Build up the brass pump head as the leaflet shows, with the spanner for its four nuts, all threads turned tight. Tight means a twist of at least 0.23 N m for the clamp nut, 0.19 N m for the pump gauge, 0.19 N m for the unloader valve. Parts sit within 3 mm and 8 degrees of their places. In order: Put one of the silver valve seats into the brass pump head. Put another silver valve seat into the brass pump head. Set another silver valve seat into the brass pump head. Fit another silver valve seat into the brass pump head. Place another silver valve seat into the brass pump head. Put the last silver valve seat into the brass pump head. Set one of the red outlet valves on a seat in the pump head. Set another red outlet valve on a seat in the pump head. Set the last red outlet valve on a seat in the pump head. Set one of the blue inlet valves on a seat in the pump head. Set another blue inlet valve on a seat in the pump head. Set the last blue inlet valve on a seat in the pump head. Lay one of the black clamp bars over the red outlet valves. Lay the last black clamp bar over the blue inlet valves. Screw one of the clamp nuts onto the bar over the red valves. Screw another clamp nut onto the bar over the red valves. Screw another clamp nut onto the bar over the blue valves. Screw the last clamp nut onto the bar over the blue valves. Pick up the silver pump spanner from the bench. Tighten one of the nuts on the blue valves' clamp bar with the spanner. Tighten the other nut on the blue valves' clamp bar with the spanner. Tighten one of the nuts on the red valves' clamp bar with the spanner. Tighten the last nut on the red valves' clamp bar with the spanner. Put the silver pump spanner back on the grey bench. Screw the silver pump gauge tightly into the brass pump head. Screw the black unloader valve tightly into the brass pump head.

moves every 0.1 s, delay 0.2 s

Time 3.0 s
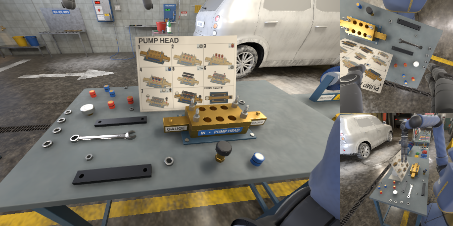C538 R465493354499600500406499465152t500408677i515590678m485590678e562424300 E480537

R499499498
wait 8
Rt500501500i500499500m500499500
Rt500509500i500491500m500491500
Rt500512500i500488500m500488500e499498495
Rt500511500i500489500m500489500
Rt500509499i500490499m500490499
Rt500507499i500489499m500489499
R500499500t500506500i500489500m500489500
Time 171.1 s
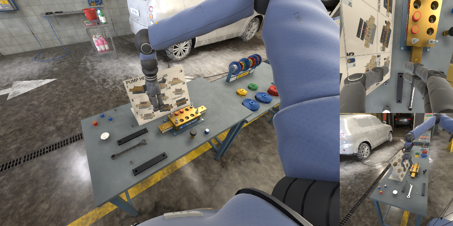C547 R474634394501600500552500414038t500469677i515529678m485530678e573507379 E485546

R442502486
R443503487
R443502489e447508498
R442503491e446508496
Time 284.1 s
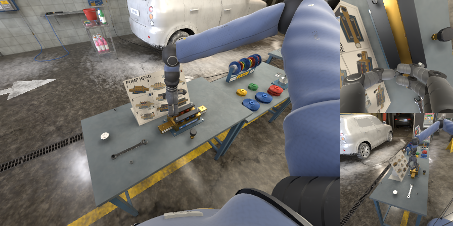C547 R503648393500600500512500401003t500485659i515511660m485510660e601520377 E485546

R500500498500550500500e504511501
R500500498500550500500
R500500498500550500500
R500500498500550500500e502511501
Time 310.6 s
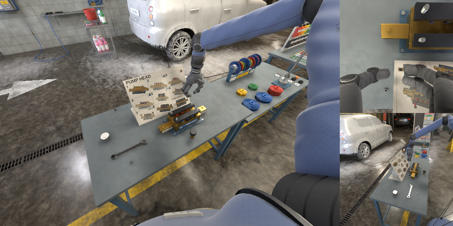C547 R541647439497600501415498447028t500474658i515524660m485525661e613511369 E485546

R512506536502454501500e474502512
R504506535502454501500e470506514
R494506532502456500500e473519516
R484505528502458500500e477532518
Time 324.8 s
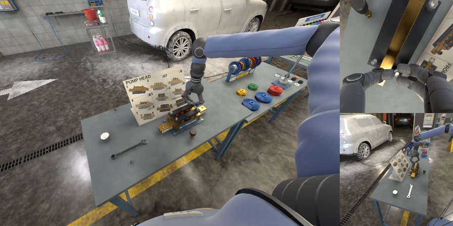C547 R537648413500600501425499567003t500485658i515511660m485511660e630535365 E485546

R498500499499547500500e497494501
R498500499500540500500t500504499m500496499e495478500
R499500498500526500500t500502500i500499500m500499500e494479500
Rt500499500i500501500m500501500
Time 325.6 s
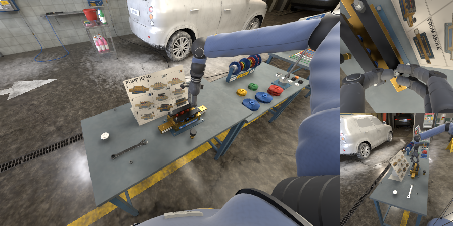C547 R537648413499600500500500600005t500484658i515511660m485512660e629530365 E485546

Rt500499500m500502500
Ri500503500m500502500
R499498499i500502500
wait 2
R499498499501486499500
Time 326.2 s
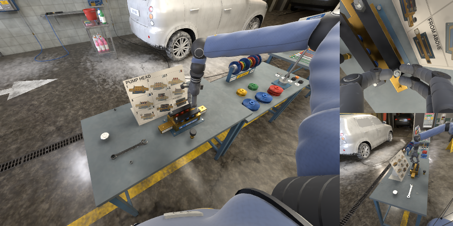C547 R537648413499600500500500600014t500481658i515517660m485517660e629530365 E485546

R499496499501471499500
R499496499500459500500e498493500
R500497499500453500500e499492499
R500497500500451500500t500500501
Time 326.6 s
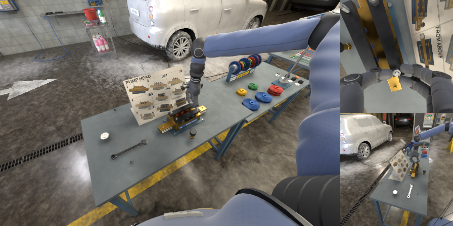C547 R537648413500600500474500596014t500481658i515517660m485517660e628530365 E485546

R500498499500450500500e497493500
R500498500500450500500
R500498500500450500500
R500498500500450500500e497493500
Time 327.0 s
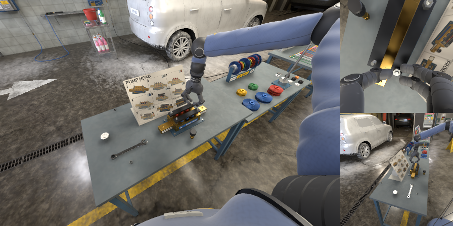C547 R537648413500600500417500556014t500480659i515517660m485517660e627526365 E485546

R499498499500450499500
R498498499501450500500
R499498499501450500500e497493500
R500498500500450500500
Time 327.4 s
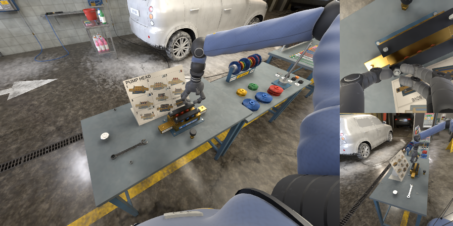C547 R537647413500600500401500488014t500480659i515517660m485517660e626522365 E485546

R499498500500450500500
R499499499500450500500e495491500
R499498499500450500500
R498497499501450500500
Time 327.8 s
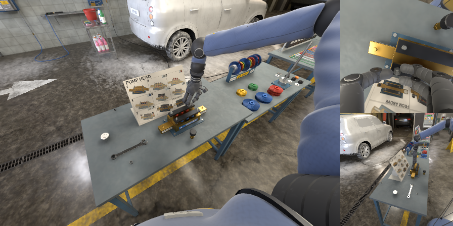C547 R537648414499600500434500425014t500480659i515517660m485517660e625519365 E485546

R498498499501450500500e494492501
R498498498500450500500
R499498498500450499500
R499499499500450500500e494491500
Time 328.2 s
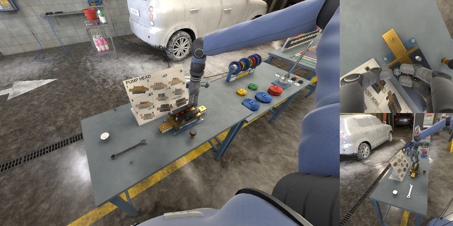C547 R537647414500600500500500400014t500480659i515517660m485517660e622514365 E485546

R499498499500450500500
R498498498500449500500
R499498498501448500500e495490499
R499498498501448500500
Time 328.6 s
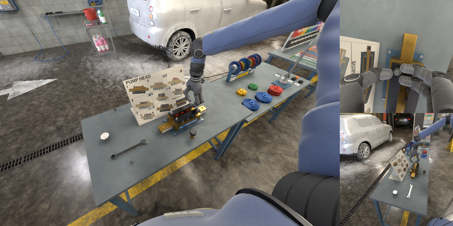C547 R537647414500600500566500425014t500480659i515517660m485517660e619509365 E485546

R499498498500448500500e491488500
R499499498500448500500
R499500498500448500500t500504500i500497500m500497500
R500501497500453500500t500505500i500495500m500495500e503507501
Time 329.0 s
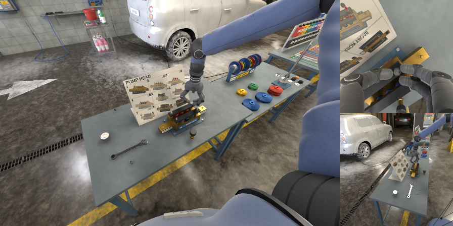C547 R536647414500600500599500490014t500480659i515517660m485517660e616504365 E485546

R500500498500461500500t500505500e512521502
R500500499500477500500t500504500i500495500m500495500e513522502
R500499499500491500500t500499500i500495500m500495500
Ri500495500m500495500
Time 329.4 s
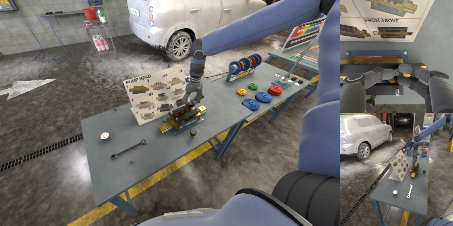C547 R537648413500600500587500550006t500485659i515513660m485513660e617505365 E485546

R499499499500502500500t500500499i500498500m500498500
R499499499500514500500t500503498i500500499m500499499e506514502
R499499499500528500500t500505498i500499498m500498498
R499500499500540500500i500498498
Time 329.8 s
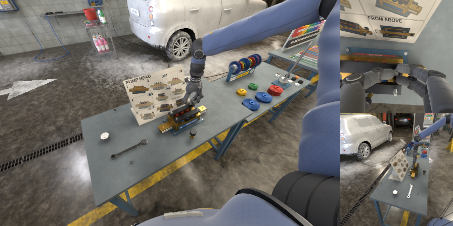C547 R537647413500600500586500551004t500484659i515510660m485510661e618507365 E485546

R499499500500546500500t500505498i500497498m500495497
R499499500500549500500i500496498e504513502
R499499500500551500500t500505498m500494497
R500499500500551499500t500506498i500495498
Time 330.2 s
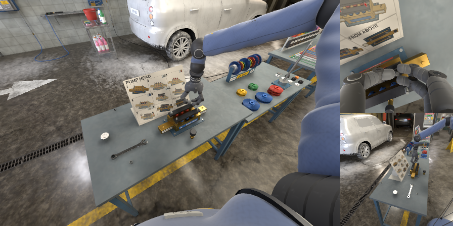C547 R536648413499600500600500496003t500485658i515510660m485511661e622514365 E485546

R500499499500550500500e504512501
R500500499500550500500
R500500499500550500500
R500500499500550500500e503511501
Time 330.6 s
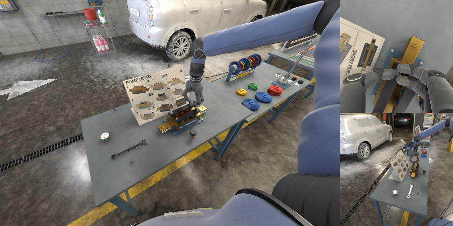C547 R537648414500600500572500430003t500486659i515510660m485511661e623518365 E485546

R500500499500550500500
R499500499500550500500
R499500498500550500500e504513501
R499500498500550500500
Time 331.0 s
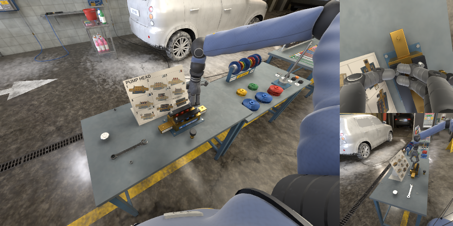C547 R537648414500600500508500400003t500486659i515510660m485512661e625521365 E485546

R499500498500550500500e502509501
R499500498500550500500
R499500498500550500500m500493496
R499500498500550500500e504510500
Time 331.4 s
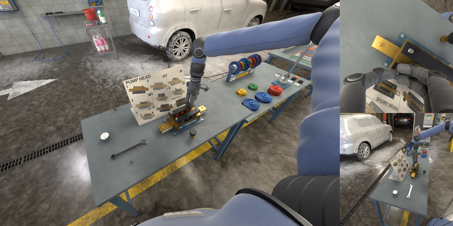C547 R537648414500600500440500420003t500486659i515510660m485511661e627526365 E485546

R498500499500550500500
R498500499500550500500
R498500499500550500500e504511500
R498500499500550500500
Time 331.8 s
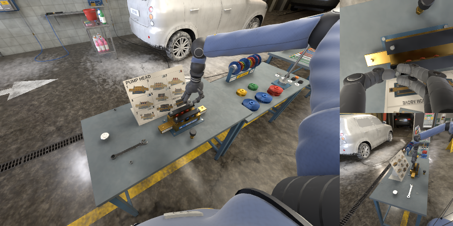C547 R537648414500600500402500479003t500485659i515510660m485511661e628529366 E485546

R498500499500550500500e502507500
R498500499500550501500
R498500499500550500500
R498500499500550500500e501509501
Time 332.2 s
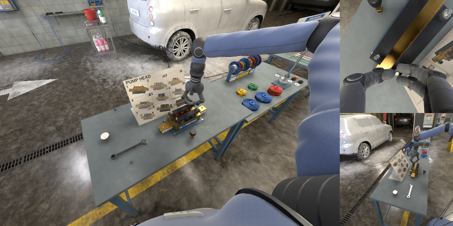C547 R537648413500600500413500549003t500485659i515510660m485511661e629532366 E485546

R498500500501550500500
R498500500501547500500e500498500
R498500500500542500500e495481500
R498500500500530500500t500503499i500498499m500497498e494478500
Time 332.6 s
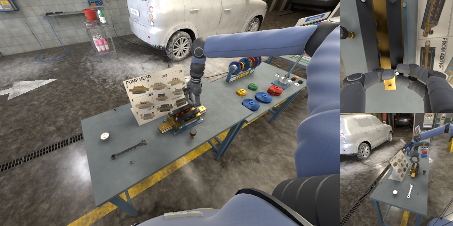C547 R537648413500600500466500594003t500485659i515510660m485511661e630535366 E485546

R498499500500514500500t500501500i500500501m500500501
Rt500498500i500502500m500502500
Rt500497500i500503500m500503500
R499499499501500500500t500496500i500505500m500505500
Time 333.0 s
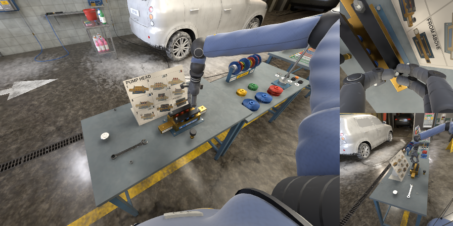C547 R537648413500600500501500600003t500485659i515510660m485511661e628529366 E485546

Rt500495501i500507500m500506500
Rt500496500i500505500
Rt500499500m500503499
Rt500501500m500501499
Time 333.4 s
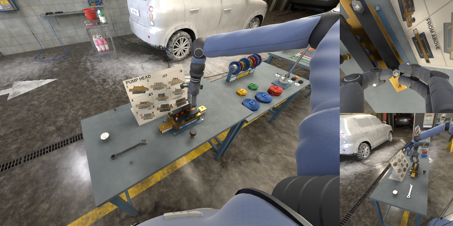C547 R537648413500600500501500600013t500480659i515515660m485516661e628529365 E485546

Rt500502500
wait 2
R500498499500485500500e499497500
R500497499500470500500
R500496499500458500500
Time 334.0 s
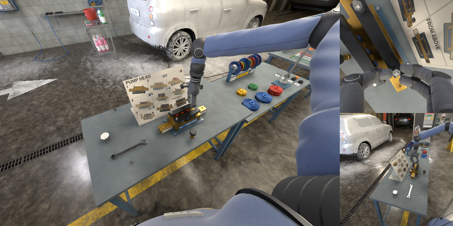C547 R537648413500600500500500600014t500481659i515517660m485518660e628529365 E485546

R500497498500453500500e497494500
R500498499500450500500
R500498499500450500500e496492500
R500498499500450500500
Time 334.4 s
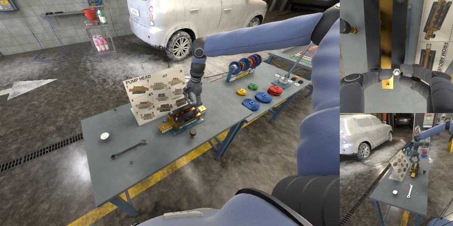C547 R537648413500600500442500582014t500481659i515517660m485518660e627526365 E485546

R499498499500450500500e497492500
R499498499501450500500
R499498500501449499500e495492501
R500499499500449499500
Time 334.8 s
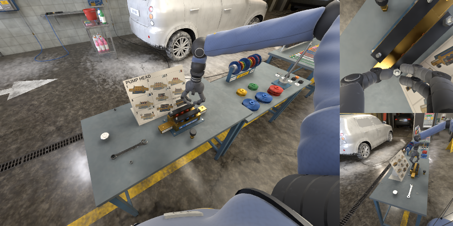C547 R537647413499600500403500523014t500481659i515517660m485518660e626522365 E485546

R499499500500450500500e496491500
R499499499500450500500
R499498499500450500500
R499498499500450500500e494492501
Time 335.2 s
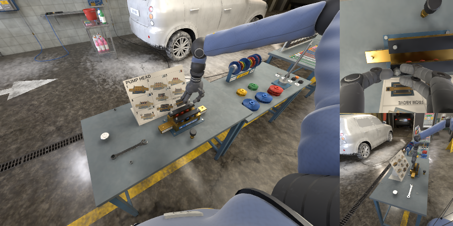C547 R537648414500600500412500453014t500481659i515517660m485518660e624518365 E485546

R499498499500450500500
R498498499501449500500e494490500
R499499499501449500500
R499498499500450500500e493490500
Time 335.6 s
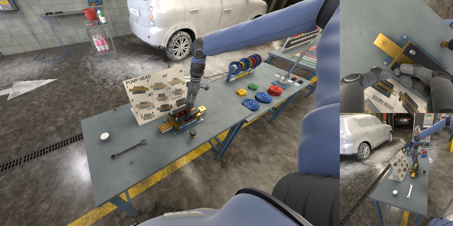C547 R537648414500600500466500406014t500481659i515517660m485518660e622514365 E485546

R498499498500450500500
R498499498500450500500e492490501
R499498499500450500500
R499498499501450500500
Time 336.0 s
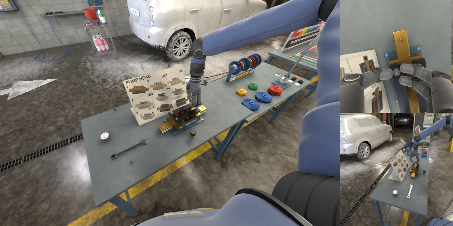C547 R537648414500600500537500407014t500481659i515517660m485518660e619509365 E485546

R499499498501449500500e492490500
R500499498500449500500
R499498498500450500500e490488500
R499499497500449500500
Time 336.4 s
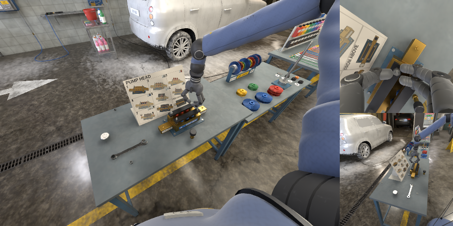C547 R536648414500600500589500455014t500481659i515517660m485518660e616504365 E485546

R499499498500448500500t500502500i500498500m500498500
R500501498500452500500t500505500i500495500m500495500e500503501
R499501498500459500500i500495500e510519503
R500500498500473500500t500504500i500495500m500495500e515522502
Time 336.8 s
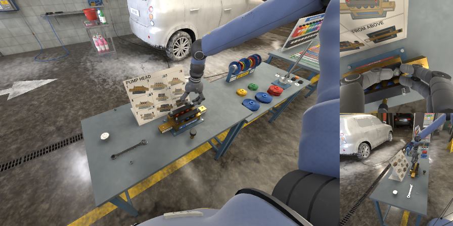C547 R537648413500600500596500526013t500482659i515517660m485517660e612499364 E485546

Rt500498500i500495500m500495500
Ri500495500m500495500
Ri500495500m500495500
R499499498500510500500t500503499i500499499m500500499e509518502
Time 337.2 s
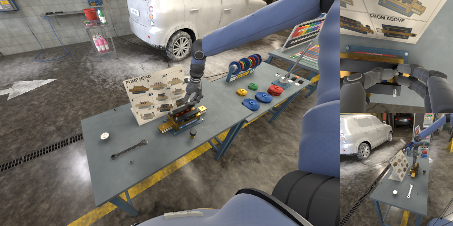C547 R536648413500600500583500555005t500484659i515511661m485511660e616504365 E485546

R498500498500524500500t500506498i500498498m500499498e521537503
R499500499500538500500t500507496i500496496m500497496e520539503
R500499499500547500500t500505497m500495497
R499499499500551499500t500506497i500494497m500494497
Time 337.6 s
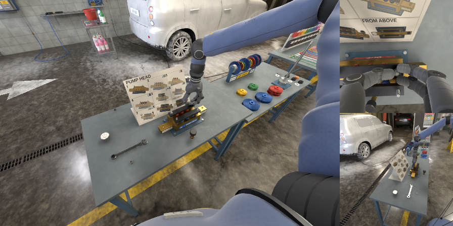C547 R537648413500600500593500536004t500485658i515510661m485511660e620510365 E485546

R499499499500551500500
R499499499501551500500e505512501
R500499499501551500500
R500499499500550500500
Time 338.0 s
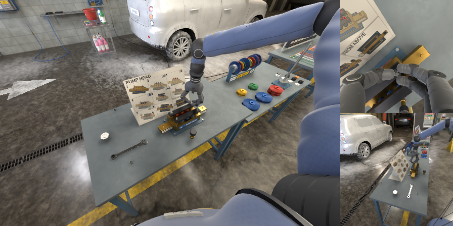C547 R537648413500600500594500466003t500485658i515510660m485511660e624519365 E485546

R500499499500550500500e503511501
R500499499500551500500
R500499499500550500500e500506501
R500499499500549500500e501503500
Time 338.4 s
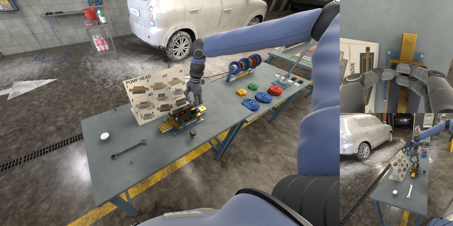C547 R537649414500600500548500412003t500485658i515510660m485511660e625523366 E485546

R500499499500547500500
R500499499500547500500e504509500
R500499498500549500500
R500499498500550500500e503508500
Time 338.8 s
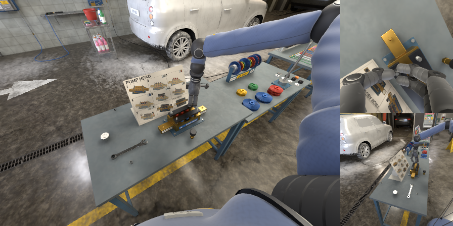C547 R537648414500600500480500402003t500485658i515510660m485511660e626524366 E485546

R500499498500550500500
R500499498500550500500
R500499498500551500500e503510500
R499499498500551500500
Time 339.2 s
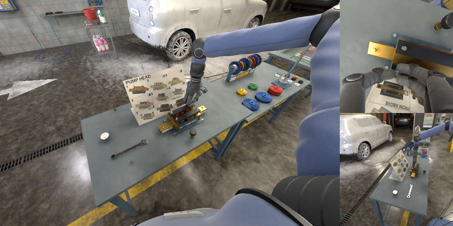C547 R537648413500600500421500439003t500485658i515510661m485511660e627527365 E485546

R499499498500550500500
R499499498500550500500e503509500
R499499498500551500500
R499499498500551500500
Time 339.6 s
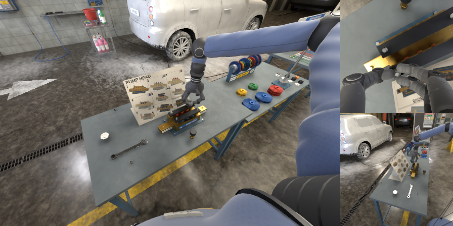C547 R537648413500600500400500507003t500485658i515510661m485511660e629531365 E485546

R499499498500550500500e502508500
R499499498500550500500
R498499499500550500500
R498499499500549500500e499503501
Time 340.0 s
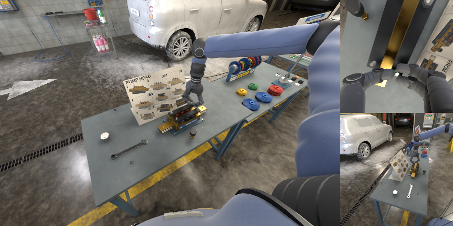C547 R537648413500600500430500571003t500485658i515510661m485511660e630534365 E485546

R498499499500544500500e495487501
R499499499500536500500t500504498i500496498m500496498e494477500
R499499499500521500500t500501499i500499499m500499499
Rt500499500i500501500m500501500
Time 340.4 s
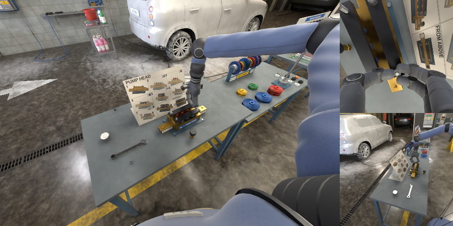C547 R537649413500600500489500599003t500485658i515510661m485511660e629533366 E485546

R499499499500501500500t500497500i500503500m500503500
Rt500496500i500504500m500504500
Rt500495500i500505500m500505500
Rt500497500i500506500m500505500
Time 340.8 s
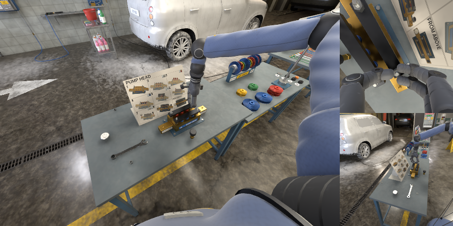C547 R537649413500600500501500600006t500483658i515511660m485512660e628529366 E485546

Rt500500501
hold
hold
Rt500501500
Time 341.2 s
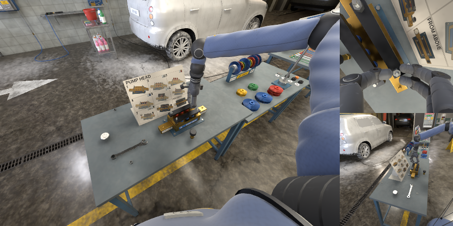C547 R537649413500600500501500600015t500480659i515518660m485518660e628529366 E485546

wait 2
R500498498500498500500
R500497498500486500500e498496500
R500496499500471500500
R500496500501459500500
R500497499501453500500e497494500
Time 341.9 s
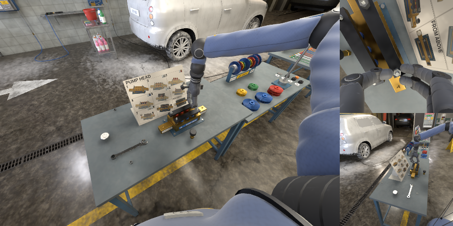C547 R537649413500600500488500599014t500481659i515518661m485518660e628529365 E485546

R500498499500450500500
R499498499500449500500e497492500
R500498500500449500500
R500498499500450499500e495492501
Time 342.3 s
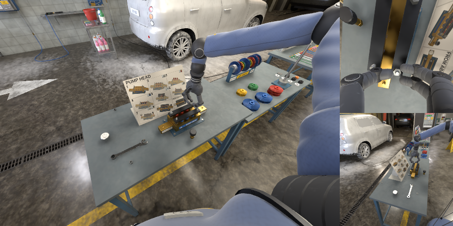C547 R537648413499600500428500570014t500481659i515518661m485518660e627525365 E485546

R499498499500450499500
R499498500501449500500e496491500
R499498500500449500500
R500498499500450500500
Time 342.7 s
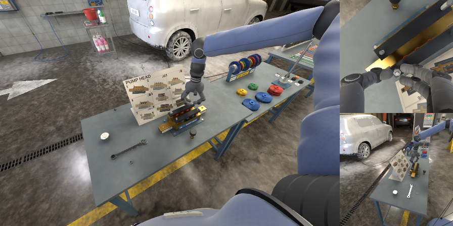C547 R537648413500600500400500504014t500481659i515518661m485518660e625521365 E485546

R499498499500450500500e496492500
R499499499500450500500
R498498499500449500500e495490500
R499498499500449500500
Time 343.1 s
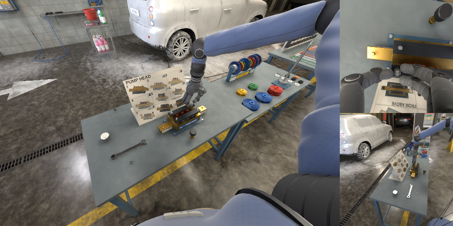C547 R537648414500600500422500437014t500481659i515518661m485518660e624518365 E485546

R498498500501449500500e494490500
R499499499501450500500
R499498499500450500500
R499498498500450500500e494490500
